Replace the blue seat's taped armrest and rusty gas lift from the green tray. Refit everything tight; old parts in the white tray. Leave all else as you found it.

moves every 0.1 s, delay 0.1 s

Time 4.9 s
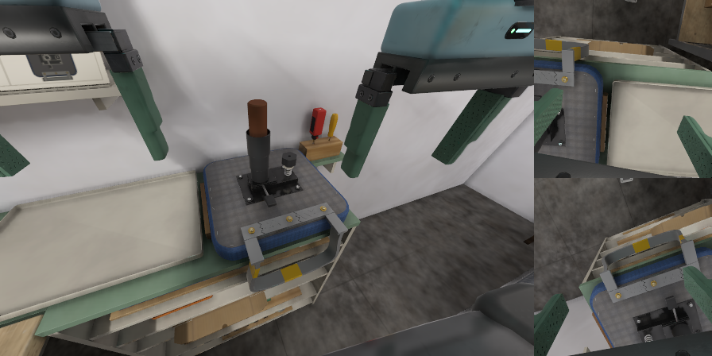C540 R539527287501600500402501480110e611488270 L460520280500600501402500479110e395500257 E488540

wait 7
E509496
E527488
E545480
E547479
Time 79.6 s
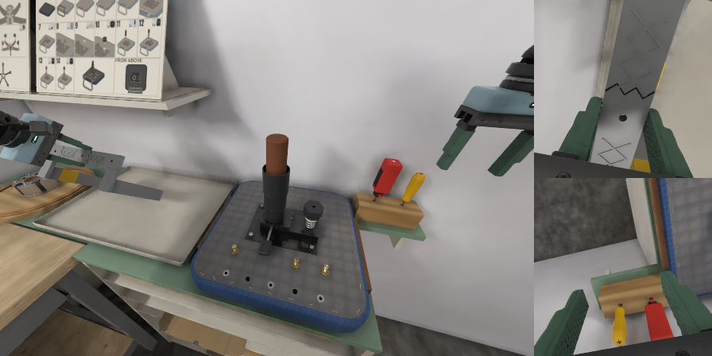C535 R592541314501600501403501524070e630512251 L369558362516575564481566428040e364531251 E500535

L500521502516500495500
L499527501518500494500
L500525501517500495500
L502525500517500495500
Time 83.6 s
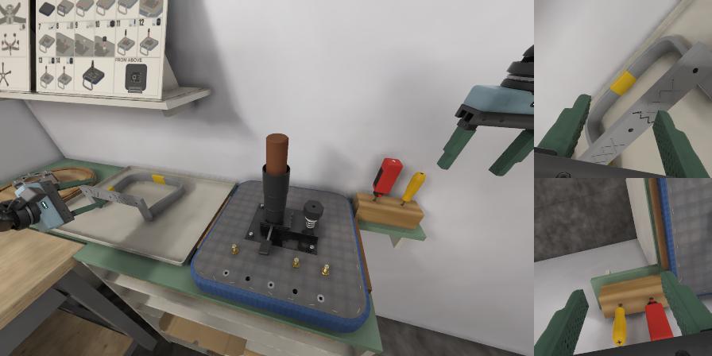C535 R592541314501600501403501524070e630512251 L375579350529533590546578457060e355551224 E500535

L513477496484496479500
L516472495481495475500
L520469495479496473500
L524468494479497473503
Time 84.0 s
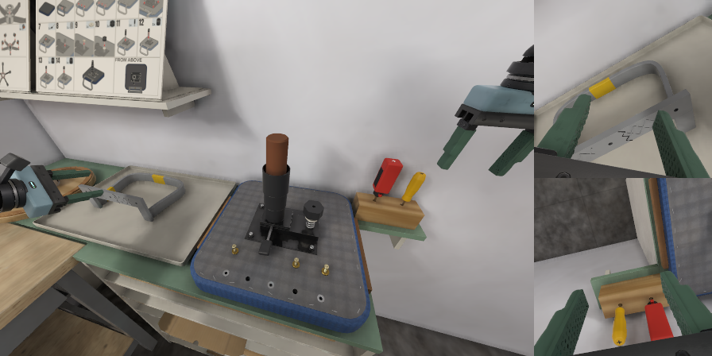C535 R592541314501600501403501524070e630512252 L381568348537544582569546444060e355551227 E500535

L535469492481500474500
L545472491484504477505
L552479490491509484500
L555487490497512490504
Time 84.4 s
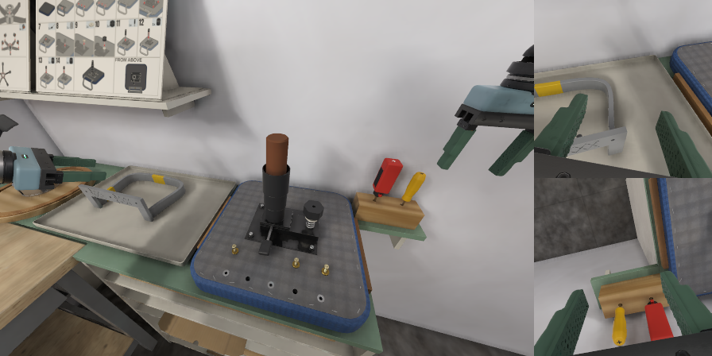C535 R592541314501600501403501524070e630512251 L397555344556547568576503435066e357554235 E500535

L556493490501513494500
L557494490503513495503e506507516
L557494490503514496500e507508517
L556494490503514496504
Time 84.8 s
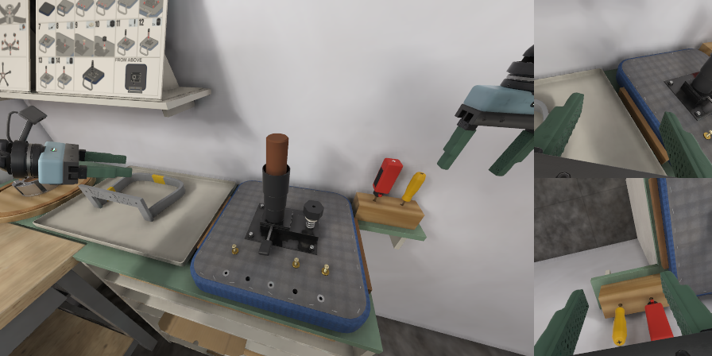C535 R592541314501600501403501524070e630512251 L421552340572541556562498422073e360558241 E500535

L557494490503513496500
L556494489503513496504
L556494489503514496500
L556495489502514495500
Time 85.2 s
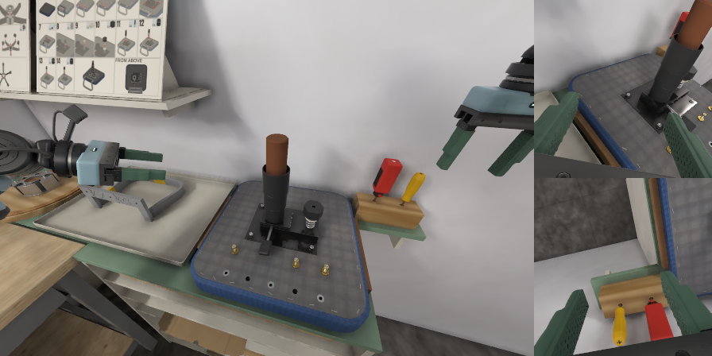C535 R592541314501600501403501524070e630512252 L446550335584535542545499411081e366564253 E500535

L556495491503512494500
L555496494504511493504
L556498498504509490500
L555500504504505487500
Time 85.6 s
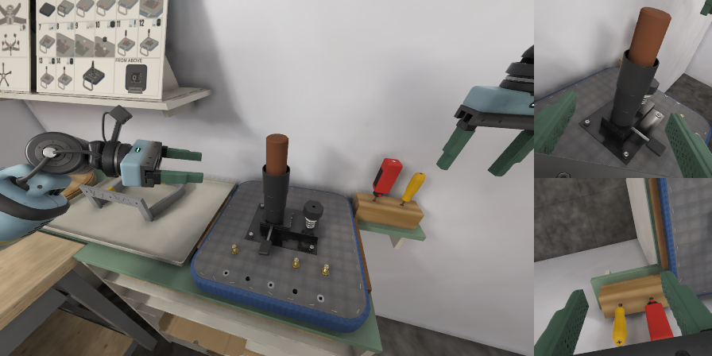C535 R592541314501600501403501524070e630512252 L470548332593525527528500404085e377571265 E500535

L554502509505502484500
L551503511505501483500e536530517
L533503508503500488500
L511501503
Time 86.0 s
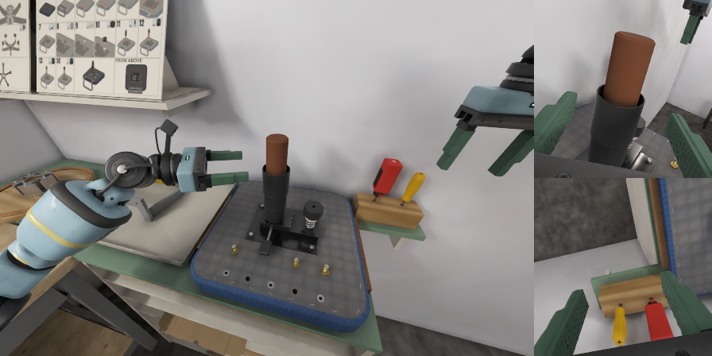C535 R592541314501600501403501524070e630512251 L493549335597502524524500403085e391582273 E500535

hold
hold
hold
hold
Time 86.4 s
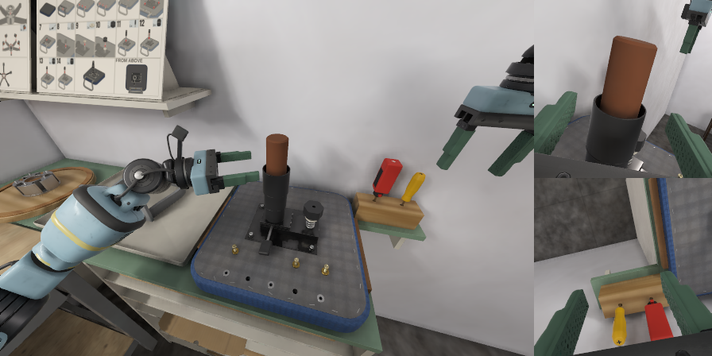C535 R592541314501600501403501524070e630512252 L493549336597500525525500403085e391582273 E500535

L514500503
L527500506
L531501507
L529501507
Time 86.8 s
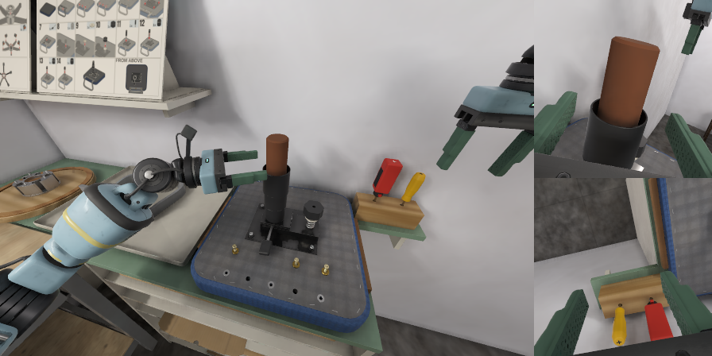C535 R592541314501600501403501524070e630512252 L501549338597500525525500403085e397582277 E500535

L526500507
L523499506
L514500503
hold
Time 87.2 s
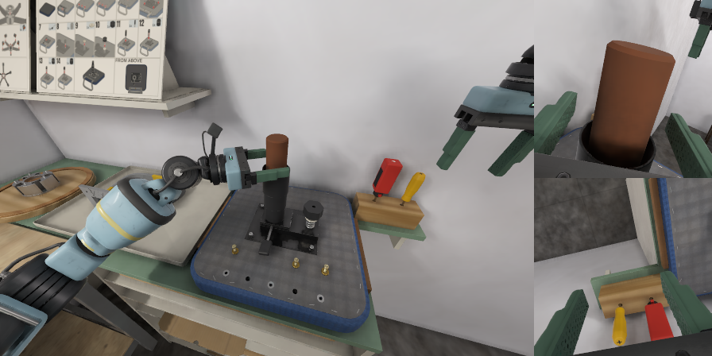C535 R592541314501600501403501524070e630512252 L512549340597500525525500403085e404581282 E500535

hold
L499500500500500500460
L500500500500500500460
L500500500500500500460
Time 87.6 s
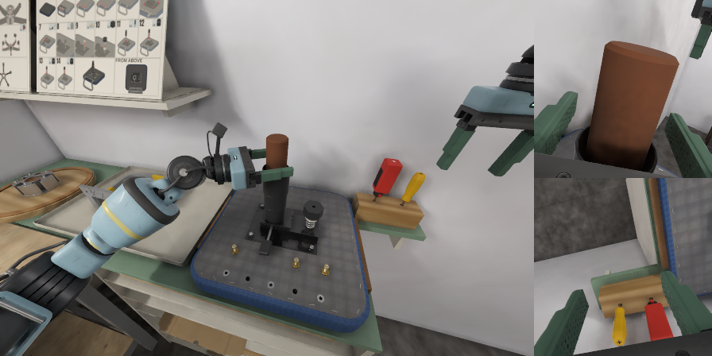C535 R592541314501600501403501524070e630512252 L512549340597500525525500403070e404581282 E500535

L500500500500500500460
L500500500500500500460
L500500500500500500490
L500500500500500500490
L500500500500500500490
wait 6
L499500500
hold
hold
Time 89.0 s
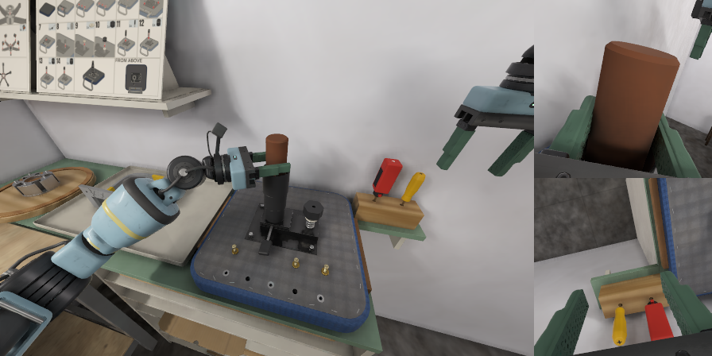C535 R592541314501600501403501524070e630512252 L512549340597500525525500403049e404581282 E500535

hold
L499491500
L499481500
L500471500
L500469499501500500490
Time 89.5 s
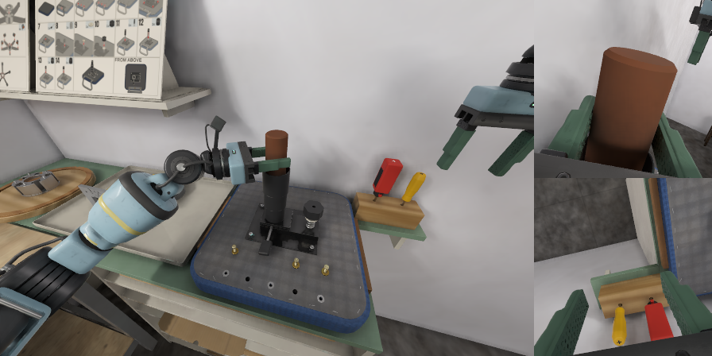C535 R592541314501600501403501524070e630512251 L512542340597500525525500403052e404576283 E500535

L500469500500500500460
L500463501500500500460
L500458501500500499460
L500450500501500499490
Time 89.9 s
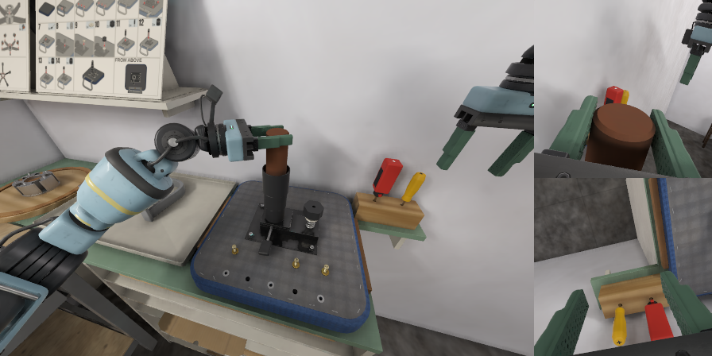C535 R592541314501600501403501524070e630512251 L512527340597500525525500403049e405567287 E500535

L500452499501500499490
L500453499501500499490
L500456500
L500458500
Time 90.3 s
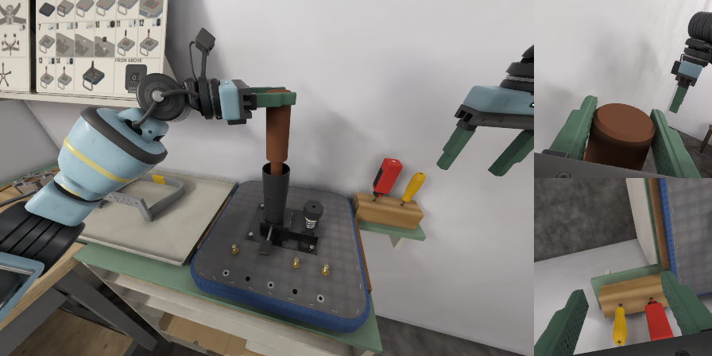C535 R592541314501600501403501524070e630512251 L512508340597500524524500403049e408555291 E500535

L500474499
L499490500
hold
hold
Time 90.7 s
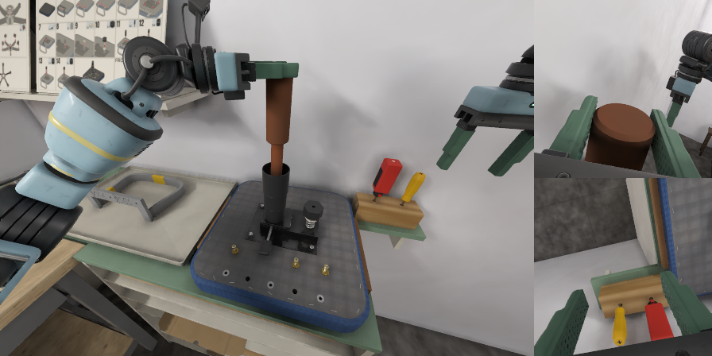C535 R592541314501600501403501524070e630512251 L512502340597500525525501403049e409551292 E500535

L500498499
hold
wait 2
L478504496499498502500
L457510492499497504500
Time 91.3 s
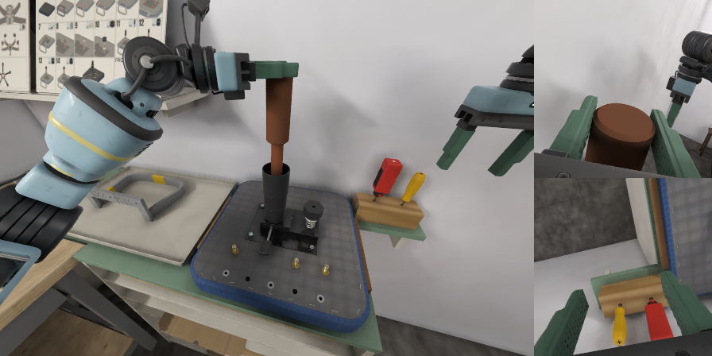C535 R592541314501600501403501524070e630512251 L509502340597501525525500403049e406551291 E500535

L445513490499497504500
L446514490498497504500
L449517493498497504500
L452521495498496505500
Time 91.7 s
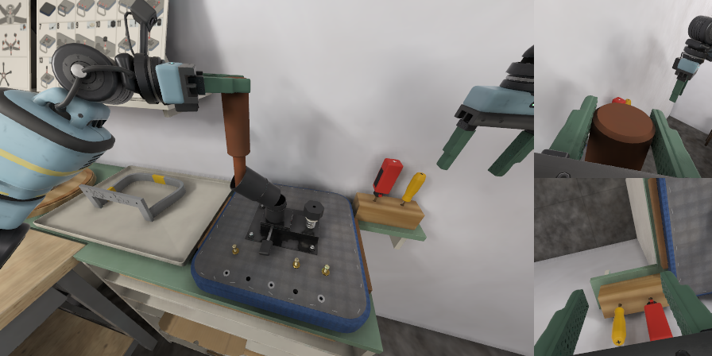C535 R592541314501600501403501524070e630512251 L486509336595508530530499405049e389555281 E500535

L454526498498495506500e466507471
L455530500498494506500e469506470
L457535503497494506500e473508470
L460537505496493506500
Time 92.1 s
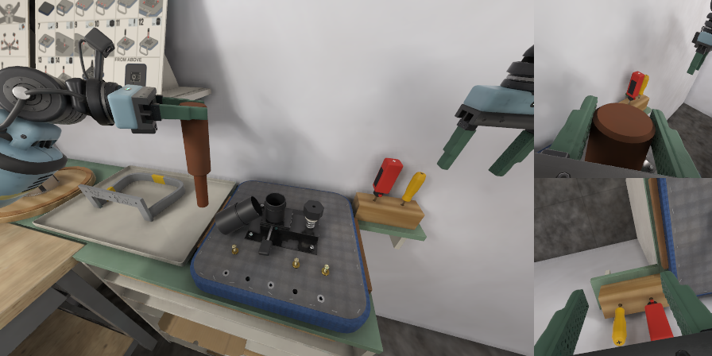C535 R592541314501600501403501524070e630512251 L466522336591517538539499408049e376558268 E500535

L462540507496493507500
L462539507496493507500
L461539506496492507500
L462539506496492508500
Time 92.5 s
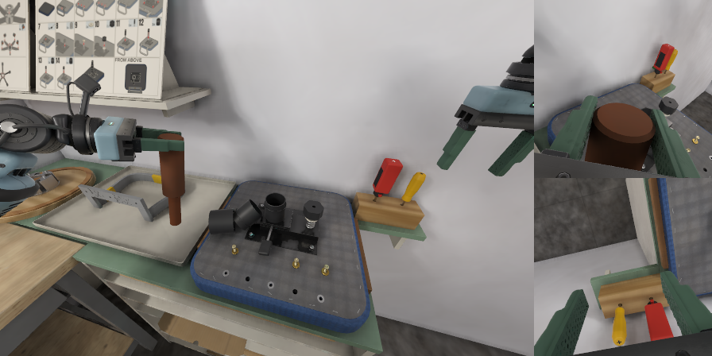C535 R592541314501600501403501524070e630512251 L450540340584528547549498413049e367561256 E500535

L462539506496492508500
L464540508496492508500
L471544512494489509500
L480547516492486510500
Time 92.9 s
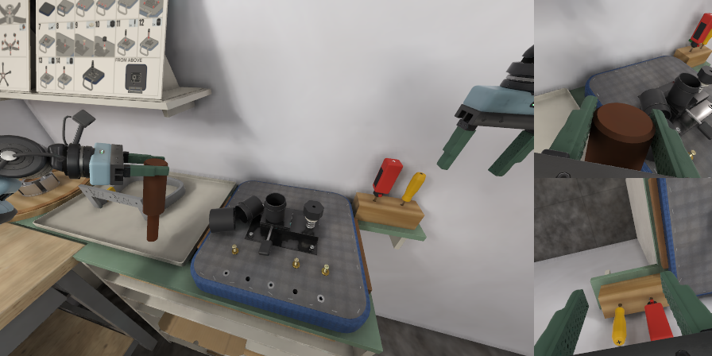C535 R592541314501600501403501524070e630512251 L435559344573541555561500420049e363561248 E500535

L492548520490484511500
L499548523488483512500
L500549525485483512500
L496544525483482511500
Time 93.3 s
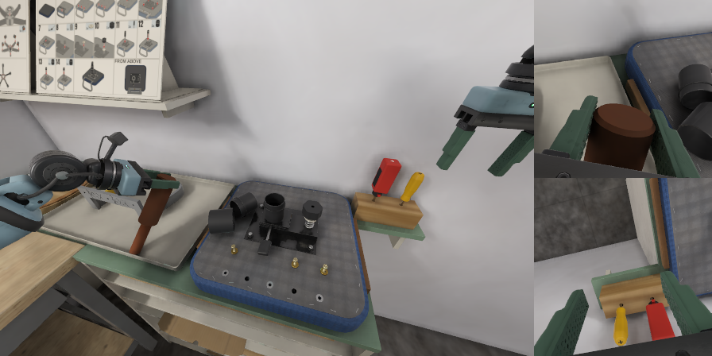C535 R592541314501600501403501524070e630512252 L432579354550562561577500437049e367563256 E500535

L496528526484483510500
L499527524483486510500
L501527522483489510500
L502528519485492509500
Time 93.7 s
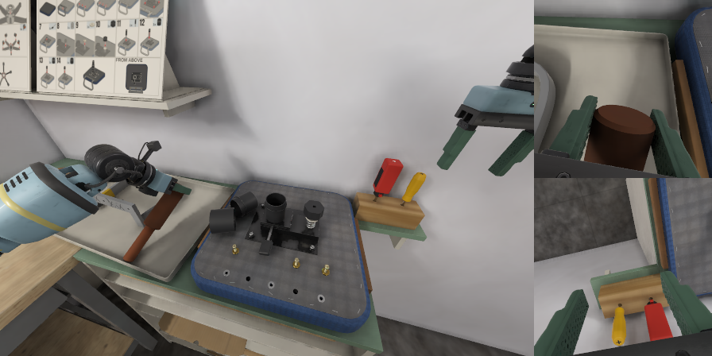C535 R592541314501600501403501524070e630512251 L431592365528581551589499453049e380564271 E500535

L503528514491496506500
L505528510e514505511
L505528508500499500500
L505528507
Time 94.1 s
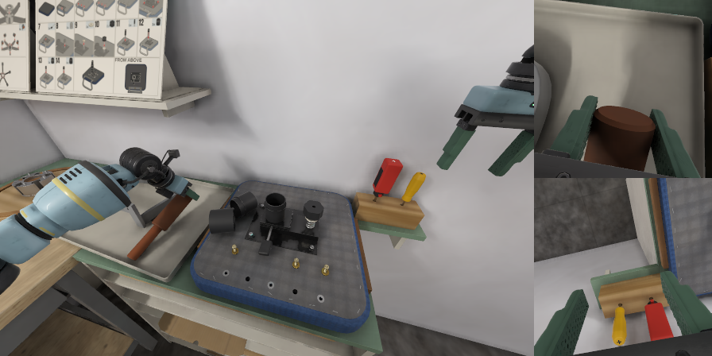C535 R592541314501600501403501524070e630512251 L433605371522587545590500456049e387566277 E500535

L505527506
L505522505
L503511503
hold
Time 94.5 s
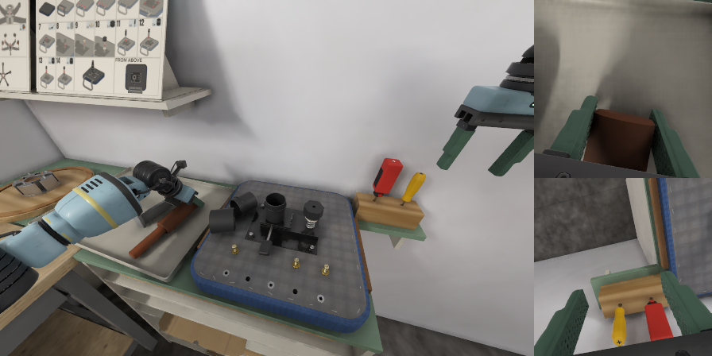C535 R592541314501600501403501524070e630512251 L434614373521587545590500457049e390570278 E500535

L501501500
hold
L501502500500499500521
hold
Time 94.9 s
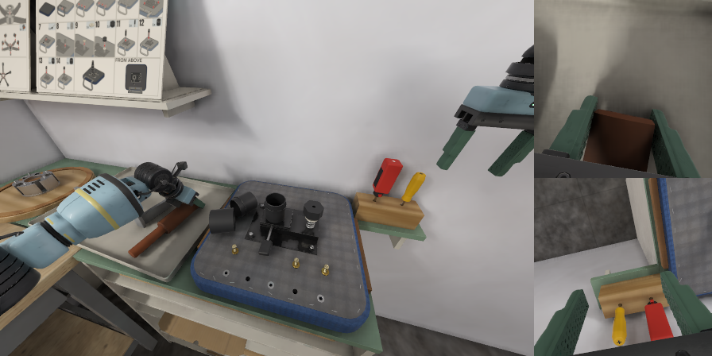C535 R592541314501600501403501524070e630512251 L434614373521587545590500457054e390570278 E500535

hold
hold
L499497498500501500500
L495481489500503500500
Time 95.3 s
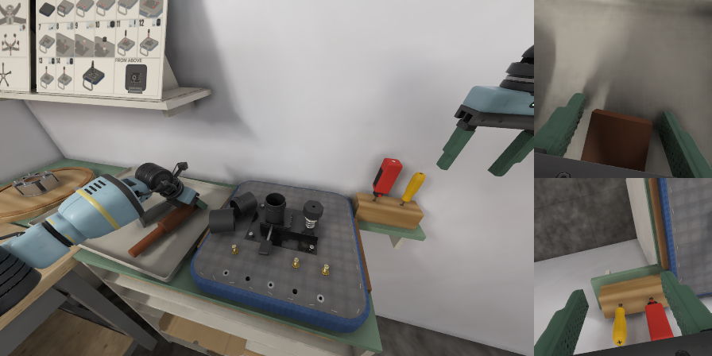C535 R592541314501600501403501524070e630512251 L434614373521587545590500456070e390570278 E500535

L492465479501507502500
L492464474501515504500
L494473474501523506500
L496480476501526506500
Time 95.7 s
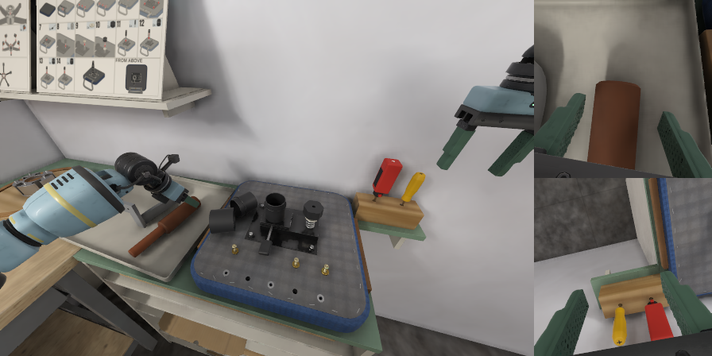C535 R592541314501600501403501524070e630512252 L431601363525587542579506439070e381565273 E500535

L498485478501527506500
L498486478501527507500
L497486478501526507500
L497486479501526507500
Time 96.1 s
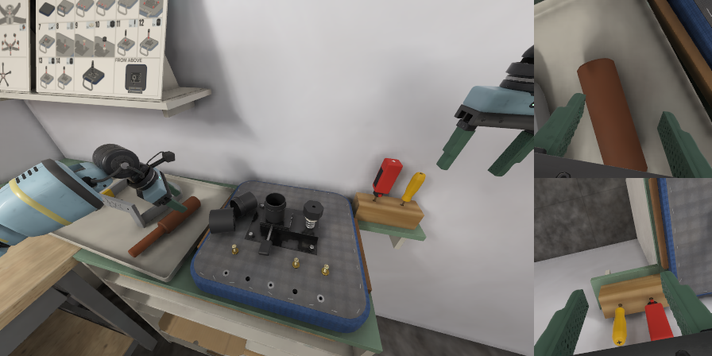C535 R592541314501600501403501524070e630512252 L430594353531590532548515414070e377561269 E500535

L497487479501526507497
L498486479501526507500
L497486479501526506500
L497486478501526506500
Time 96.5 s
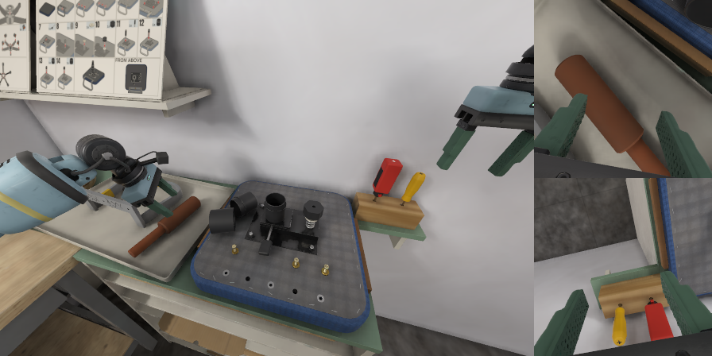C535 R592541314501600501403501524070e630512251 L429588344532592522510520402067e374558267 E500535

L496487478501526507500
L496487479501527507500
L496487479501526507500
L496486479501526507500
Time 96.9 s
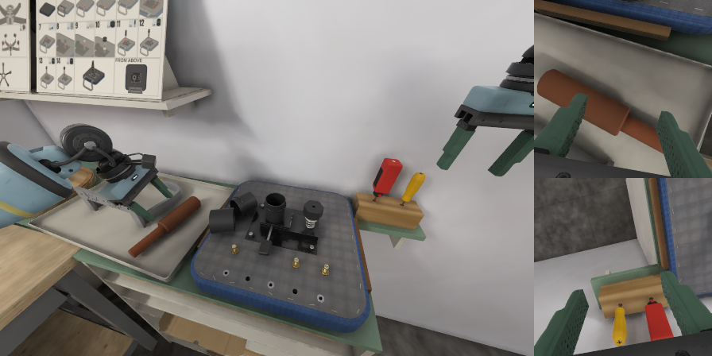C535 R592541314501600501403501524070e630512251 L427583334528595512469521407067e373555265 E500535

L496486479501526507500
L496486479501526507500e496489496
L496486479501526507500
L495486479501526507500
